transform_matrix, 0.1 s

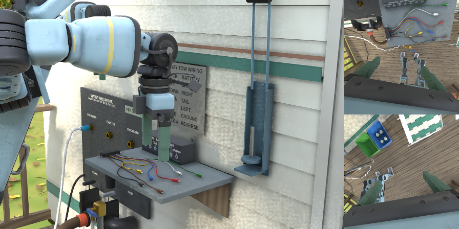R 350 -480 286, 0 0 -100, 0 -100 0, 110. L 361 238 348, 0 0 -100, 0 -100 0, 110. Base. Camera 77 -1370 568, 32 92 -22, 94 -33 1
right matrix: 1.000 0.000 0.000 0.350 0.000 -1.000 0.000 -0.480 0.000 0.000 -1.000 0.286; gripper: 0.110
left matrix: 1.000 0.001 0.000 0.361 0.001 -1.000 -0.001 0.238 0.000 0.001 -1.000 0.348; gripper: 0.110
base: 0.000 0.000 0.000

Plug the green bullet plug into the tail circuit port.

base: 0.015 -0.030 0.011
